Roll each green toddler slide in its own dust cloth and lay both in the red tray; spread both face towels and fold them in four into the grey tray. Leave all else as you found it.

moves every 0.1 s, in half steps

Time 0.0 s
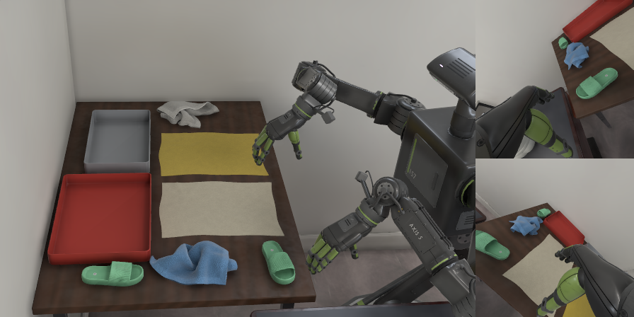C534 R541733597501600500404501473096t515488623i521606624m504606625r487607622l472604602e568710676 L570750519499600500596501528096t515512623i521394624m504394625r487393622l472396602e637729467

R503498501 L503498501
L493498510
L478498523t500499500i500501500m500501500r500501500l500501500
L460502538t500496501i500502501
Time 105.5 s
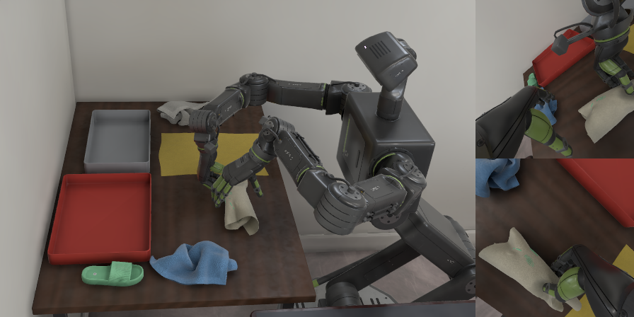C534 R507771613576565506437575483018t518523626i521558627m504554627r487550623l472549609e525725680 L514745571508600501599492511096t515510624i521396625m504396625r487396622l472397603e565698502

R496506502502500479500
R496508502501500478500
R496508500503500477500
R496508500503500479500
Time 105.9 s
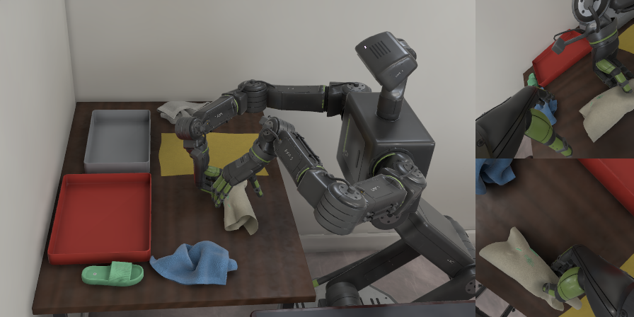C534 R506773613586551506450585485018t518523626i521558627m504554627r487550623l472549609e525727673 L514745571508600501599492511096t515510624i521396625m504396625r487396622l472397603e565698502

R498506501502500479500
R498506501501500484500
R500504500501500488500e499498474
R501500502
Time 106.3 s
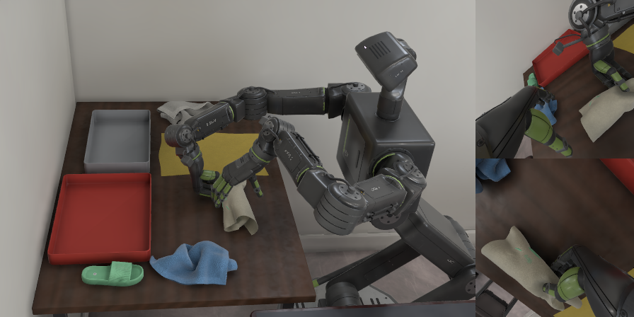C534 R506774612592539507462591486018t518523626i521558627m504554627r487550623l472549609e525729667 L514745571508600501599492511096t515510624i521396625m504396625r487396622l472397603e565698502

hold
hold
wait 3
R502498504
hold
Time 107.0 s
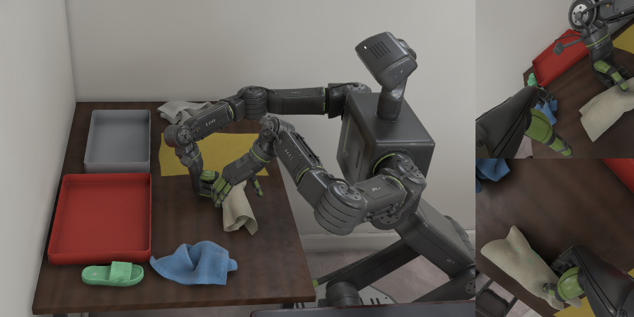C534 R506774613592539507462591486018t518523626i521558627m504554627r487550623l472549609e525728667 L514745571508600501599492511096t515510624i521396625m504396625r487396622l472397603e565698502

hold
R501498502
hold
L502498504
L503500512500502504500
L504502522500502509500t500501500i500499500m500499500r501499500l500499499
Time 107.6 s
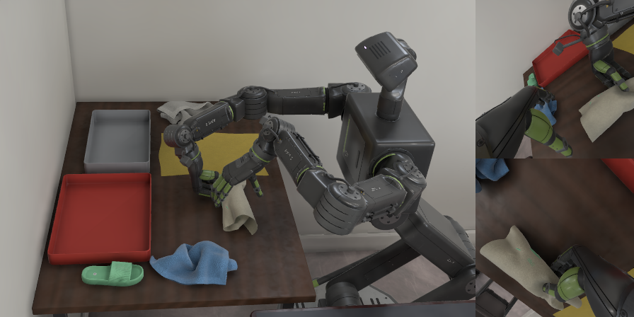C534 R505774613592539507462591486018t518523626i521558627m504554627r487550623l472549609e525728667 L514745571507600501599493510096t515510624i521396625m504396625r487396622l472397603e565698502

L507506534500502513500
L508510542497504517500r500499500
L509512544498506519500t500501500
L508514541498504519500t500501500i500498499m500499500r500499500l499496498
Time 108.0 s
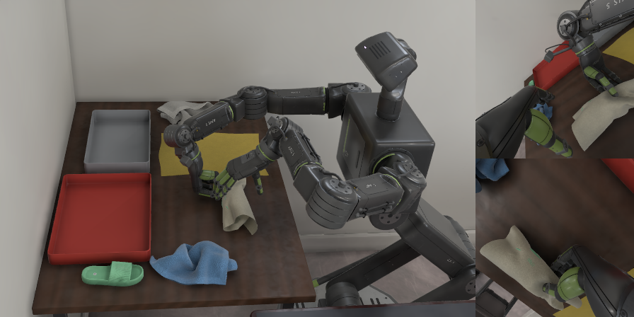C534 R505774613592539507462591486018t518523626i521558627m504554627r487550623l472549609e525728667 L514747578497600500600503508096t515511623i521397625m504395626r488394622l473400604e561698506

L506518537498504519500e477498526
L504520538499504518500t500501500i500497499
L503520536499504518500
L502522534500506515500
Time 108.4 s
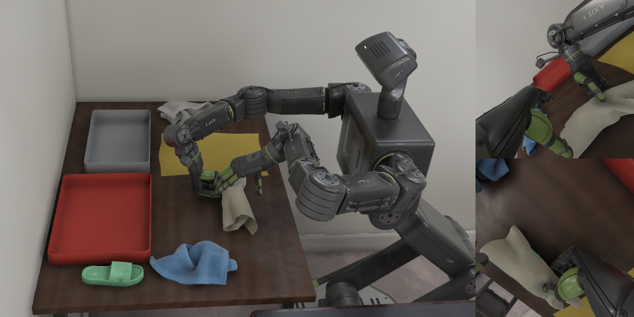C534 R505774613592539507462591486018t518523626i521558627m504554627r487550623l472549609e525728667 L515752587482598499598518504096t515512623i521396625m504394626r488393622l472396602e555699513

L500526533501506511500
L499530531499506507500
L500532529499506507500
L501536526501506506500
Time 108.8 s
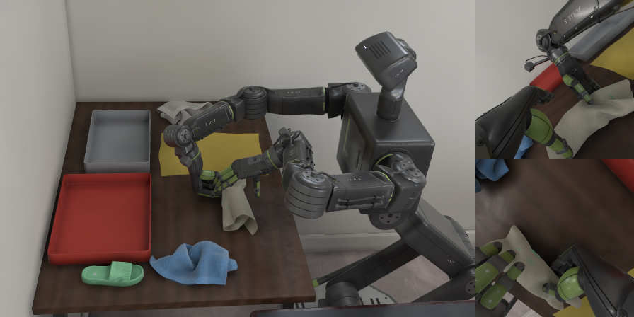C534 R505774613592539507462591486018t518523626i521558627m504554627r487550623l472549609e525728667 L514759594475597500597525500096t515512623i521394624m504394626r488393622l472396602e550703519

L501538517500504504500e484520518
R503498501 L502538508500504504500e490516511
L502542504
L501546502
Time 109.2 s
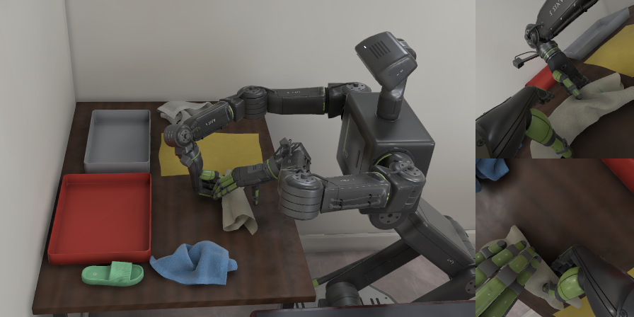C534 R506774613592539507462591486018t518523626i521558627m504554627r487550623l472549609e525728667 L514768597472596501596528497096t515512623i521394624m504394626r488393622l472396602e547708521

L500538500
L500526500t500498501r500503500l500502501
L500512500t500493502i500503501m500501500
L500504500t500495501i500504501m500504500r500504500l500502501
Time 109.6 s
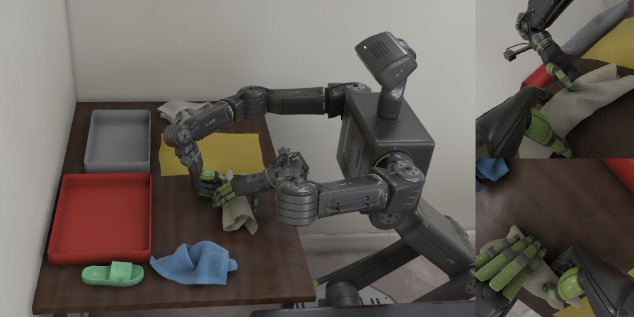C534 R505774613592539507462591486018t518523626i521558627m504554627r487550623l472549609e525728667 L513774597472596501596528497096t515511623i521394624m504394626r488395622l472397603e546713522

L500500500i500504501l500501501
L497500499t500498501m501500500r500504500l500504502
L497500499t500493501i500504501m500501500l500503502
L498500501t500497500i500504500m500504500r500504500l500501501
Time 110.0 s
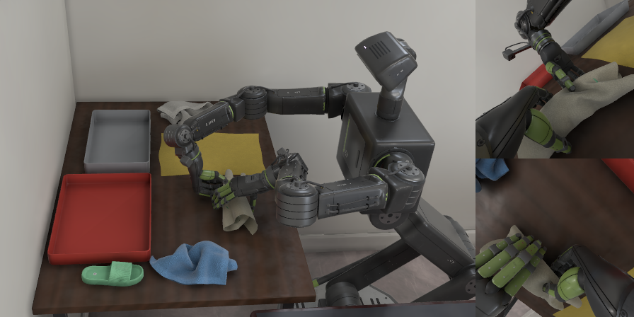C534 R506774613592539507462591486018t518523626i521558627m504554627r487550623l472549609e525728667 L512775597472596501596528497091t515504625i521400626m504397626r488400622l472401605e546713522

L498498501l500501500
Lm500504500l500502501
Lt500497500m500501500r500504500l500503502
L500498500t500501500r500501500l500499500
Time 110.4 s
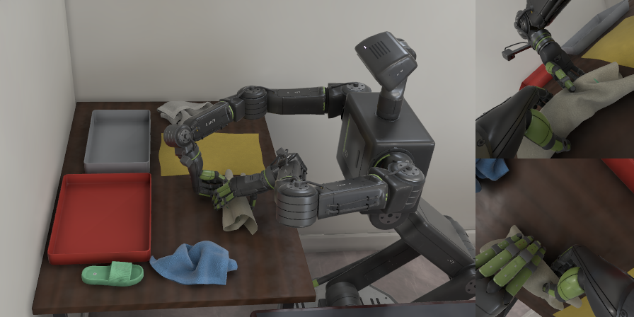C534 R506774613592539507462591486018t518523626i521558627m504554627r487550623l472549609e525728667 L512775597472596501596528497085t515502625i521403625m504402625r488404622l472404607e546713522

Lt500501500m500501500r500499500
hold
Lt500496500i500505500m500505500r500504500l500505502
Lr500504500
Lt500496500i500504500m500505500r500504500l500505502
